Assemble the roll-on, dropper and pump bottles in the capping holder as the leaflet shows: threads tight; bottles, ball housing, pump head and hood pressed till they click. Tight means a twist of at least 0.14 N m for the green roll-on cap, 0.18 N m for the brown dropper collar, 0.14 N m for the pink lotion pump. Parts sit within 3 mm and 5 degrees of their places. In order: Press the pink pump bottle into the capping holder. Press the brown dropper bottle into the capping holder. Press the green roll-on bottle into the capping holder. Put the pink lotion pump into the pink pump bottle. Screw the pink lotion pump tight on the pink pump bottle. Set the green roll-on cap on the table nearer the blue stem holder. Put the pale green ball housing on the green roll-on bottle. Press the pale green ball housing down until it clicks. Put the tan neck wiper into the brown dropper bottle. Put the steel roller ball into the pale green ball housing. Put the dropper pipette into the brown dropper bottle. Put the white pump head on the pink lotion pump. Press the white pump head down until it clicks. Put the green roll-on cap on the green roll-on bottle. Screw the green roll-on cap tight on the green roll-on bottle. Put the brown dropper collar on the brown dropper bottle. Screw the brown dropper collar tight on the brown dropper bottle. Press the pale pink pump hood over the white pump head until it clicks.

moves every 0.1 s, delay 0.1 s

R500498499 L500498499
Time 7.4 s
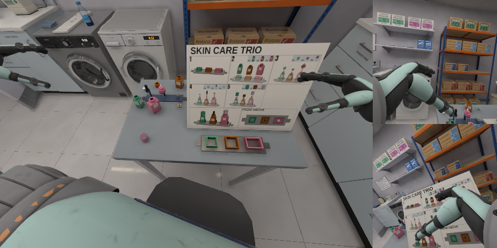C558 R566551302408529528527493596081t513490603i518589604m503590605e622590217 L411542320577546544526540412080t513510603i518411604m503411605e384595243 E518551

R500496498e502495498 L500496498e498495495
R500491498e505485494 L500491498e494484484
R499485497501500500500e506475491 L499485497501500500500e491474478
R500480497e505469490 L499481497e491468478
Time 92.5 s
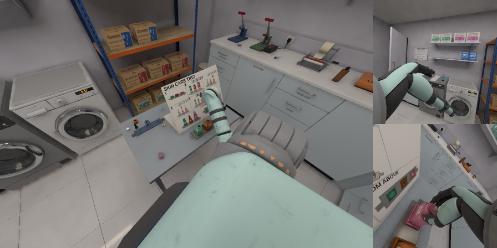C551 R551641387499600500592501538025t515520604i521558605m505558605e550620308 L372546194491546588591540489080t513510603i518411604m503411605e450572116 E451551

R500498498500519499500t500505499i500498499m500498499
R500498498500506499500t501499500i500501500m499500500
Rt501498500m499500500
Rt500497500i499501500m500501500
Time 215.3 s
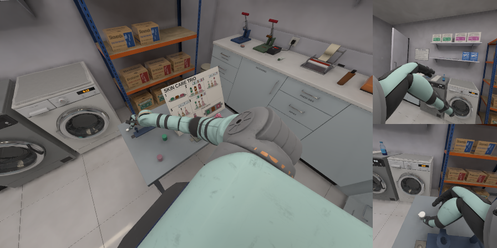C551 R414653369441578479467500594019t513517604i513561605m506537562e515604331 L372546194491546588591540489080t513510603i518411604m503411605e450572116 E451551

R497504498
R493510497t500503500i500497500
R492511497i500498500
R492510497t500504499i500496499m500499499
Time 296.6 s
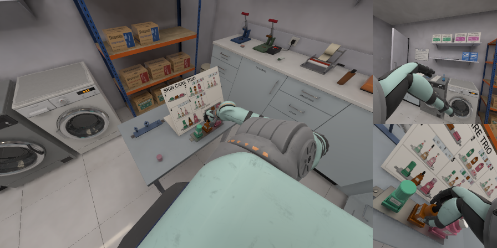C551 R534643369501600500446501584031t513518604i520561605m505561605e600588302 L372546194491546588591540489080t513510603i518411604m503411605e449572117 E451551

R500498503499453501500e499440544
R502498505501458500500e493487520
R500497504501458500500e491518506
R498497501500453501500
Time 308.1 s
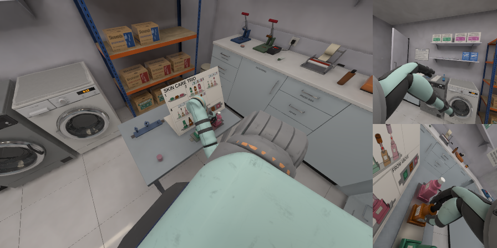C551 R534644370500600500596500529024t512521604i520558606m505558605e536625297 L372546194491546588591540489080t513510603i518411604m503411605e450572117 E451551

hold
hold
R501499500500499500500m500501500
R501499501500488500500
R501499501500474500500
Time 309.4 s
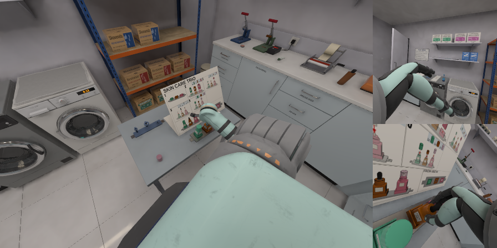C551 R534644370500600500547500588022t513522604i520557606m505556605e575613298 L372546194490546588591540489080t513510603i518411604m503411605e449572117 E451551

Rt502516495i499488498m500493497
Rt503524490i498483496m499486494
Rt503523491
R498499501500507500500t503524491i498483495m500487495
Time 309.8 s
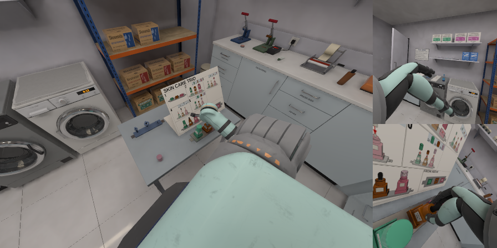C551 R535644370500600500547500588019t513525604i520557606m505556605e576613298 L372546194490546588591540489080t513510603i518411604m503411605e449572117 E451551

R498499501500516500500
R498499500500520500500
R498500500500520500500t506524490i497485495
R498500500500520500500e464513499
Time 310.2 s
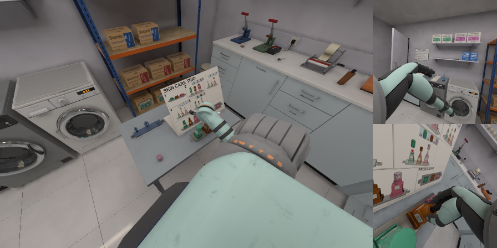C551 R534644370500600500563500578018t510525604i522555606m506555605e566618296 L372546194490546588591540489080t513510603i518411604m503411605e449572117 E451551

R498499500500520499500
R499499500500521500500
R499500500499520500500t509524491
R499500500499513500500
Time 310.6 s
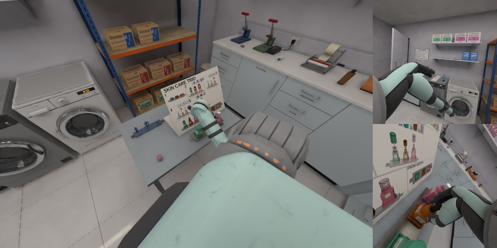C551 R534644370500600500583500555018t509525603i521555606m506556605e551623296 L372546194490546588591540489080t513510603i518411604m503411605e450572116 E451551

R499499500
Rt511524491i496485495m499486494
hold
Rt509520493i497488496m499489495
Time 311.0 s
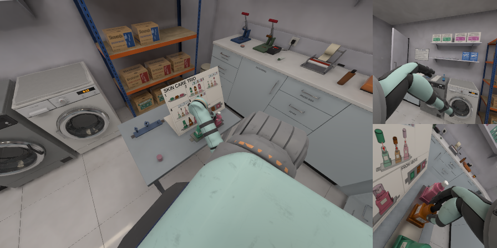C551 R534644370500600500589500546018t510525604i521555606m506556605e545624296 L372546194491546588591540489080t513510603i518411604m503411605e450572116 E451551

Rt503508498i499495499m499496499
Rt499500500i501500500m500501500
Rt500499500i500501500m500501500
Rt501498500i500502500m500502500
Rt501498500i499502500m500502500
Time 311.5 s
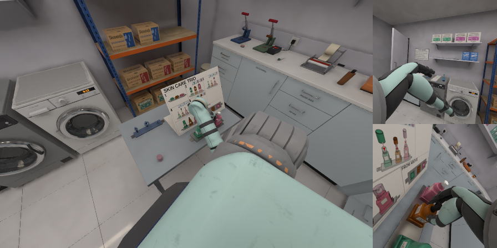C551 R534644370500600500589500546022t509523604i522557606m506558606e545624296 L372546194491546588591540489080t513510603i518411604m503411605e450572116 E451551

Rt501494500i499505500m500504500
Rt502495500i499505499m500504499
Ri498503499m500502499
Ri499500500m500499500
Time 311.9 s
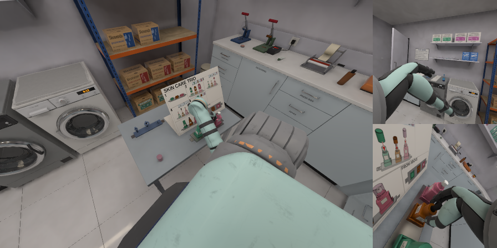C551 R534644370500600500589501546031t511518604i521562605m506562605e545624296 L372546194491546588591540489080t513510603i518411604m503411605e450572117 E451551

R500499501500499500500t501499500i499499500m500499500
R501499501500488500500e526496501
R501499501500475500500t501500501
R501500500500473500500
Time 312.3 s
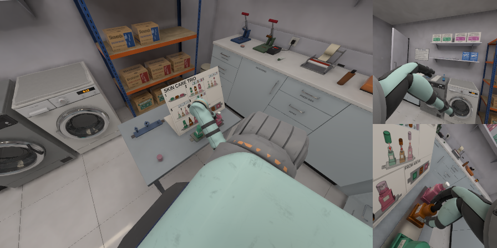C551 R535644370500600500583500556031t512517604i520561605m506561605e549624296 L372546194491546588591540489080t513510603i518411604m503411605e450572117 E451551

R501500500500476500500t501501500i500498500m500498500
R501499500500476500500t501505500i500495500m500495500e546480505
R500499500500475501500t500505500
R499499500499483501500i500495500m500495500
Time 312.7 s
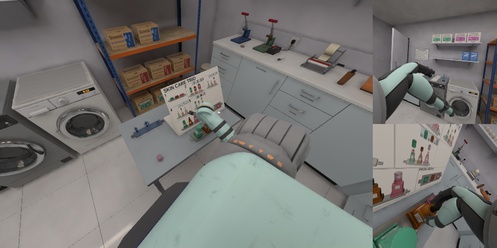C551 R535644370501600500560499580029t513519604i520560605m506560605e569617297 L372546194491546588591540489080t513510603i518411604m503411605e449572117 E451551

Rt500504500i500501500m499500500
Rt500504500i500501500
Rt500500499i500498500m500499500
Rt501508497i499492498m500494498
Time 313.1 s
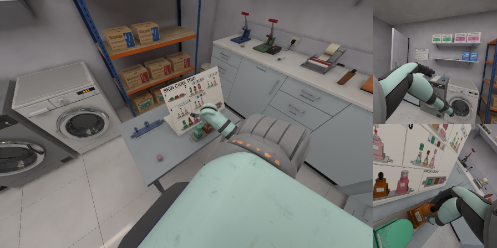C551 R534644369500600500547500588023t513523605i520559606m505558605e576613298 L372546194490546588591540489080t513510603i518411604m503411605e449572116 E451551

Rt502517494i499488497m500489496
R500500501500501500500t502520493i498487496m500488495
R499499501500507500500t502522492i498487496m500488495
R499499500500515500500m500489496
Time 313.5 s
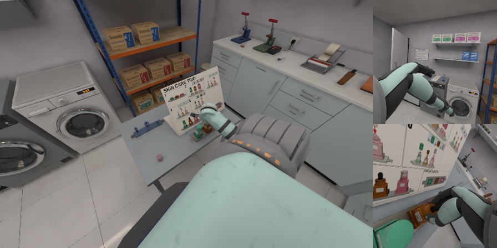C551 R534644370500600500549500587019t513525604i520556605m505556605e576613298 L372546194490546588591540489080t513510603i518411604m503411605e449572116 E451551

R499499500500519500500t503524491i498487496m499488496
R499499500500521500500m499488495
R500499500500521499500t506524491m499487495e463513498
R500499500500521499500
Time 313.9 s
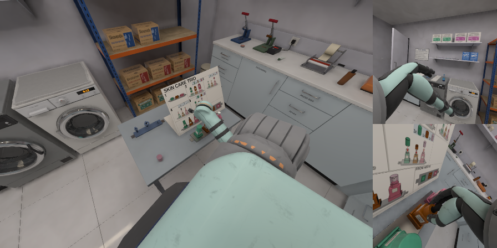C551 R534644370499600500571501570018t508526603i521556605m505557605e563620296 L372546194491546588591540489080t513510603i518411604m503411605e450572116 E451551

R501499499500521500500t509523490
R501499499500520500500t511524490m499486494
R500499499500513499500
hold
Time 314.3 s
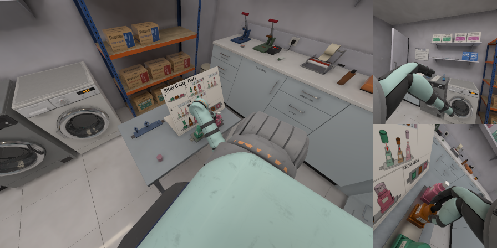C551 R534644370499600500588501547017t507526603i521556605m505556605e548624296 L372546194490546588591540489080t513510603i518411604m503411605e450572116 E451551

Rt513523491i497487496
hold
Rt511519494i497489497m500489496
Rt504507498i499496499m500496499
Rt500499500i500501500m500501500
Rt500499500i500501500m500501500
Rt500498500i500502500m500502500
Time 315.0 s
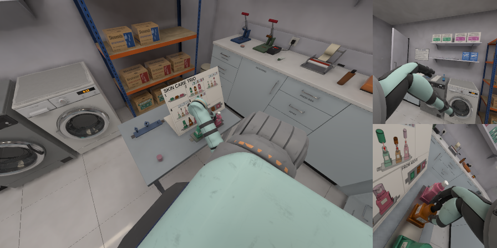C551 R534644370500600500589500546019t506525603i521557605m504557605e546624296 L372546194491546588591540489080t513510603i518411604m503411605e450572116 E451551

R500499500t501498500i500502500m500502500
Rt501494500i500504500m500504500
Rt504494501i499504500
Rt505495501m501502500
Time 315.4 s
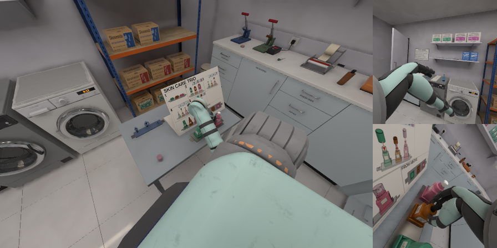C551 R534644370500600500589500546026t507522603i521560605m504560605e545624296 L372546194491546588591540489080t513510603i518411604m503411605e450572117 E451551

Rt505497501i499500500m501500500
R500499501500499500500
R501499501500488500500e525497501
R501499501500475500500t501500500
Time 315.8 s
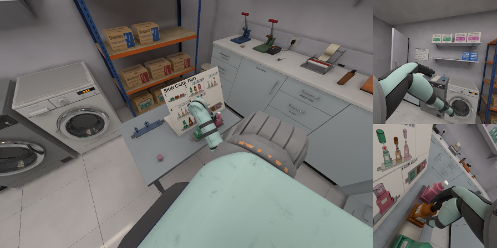C551 R534644370500600500588500548031t512518604i520562605m505561605e546624296 L372546194491546588591540489080t513510603i518411604m503411605e450572117 E451551

R501499500499473501500
R501499500499476501500t501502500i500497500m500498500e546483503
R501499501500476500500t501504500i500495500m500495500
R500499501500475500500i500494500m500495500
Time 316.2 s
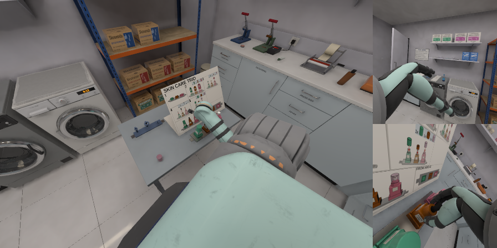C551 R534644370500600500567500574030t512518604i520561605m505561605e565619297 L372546194491546588591540489080t513510603i518411604m503411605e450572117 E451551

R500499500500483501500t500504500i500494500m500495500
Rt500503500i500499500m500499500
Rt500503500
Ri499495499m500497499
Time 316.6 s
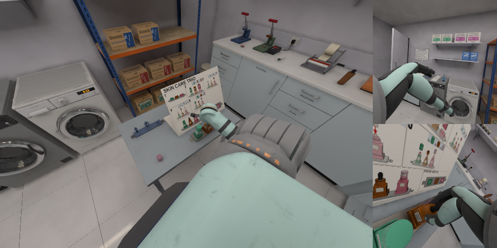C551 R534644370500600500547500588022t513522604i521557606m505557606e577613298 L372546194490546588591540489080t513510603i518411604m503411605e449572116 E451551

Rt501512497i498490497m500492497
Rt502521493i498485496m500487495
R499499500500501500500t502524491i498483495m499486494
R499499500500507500500t502524491
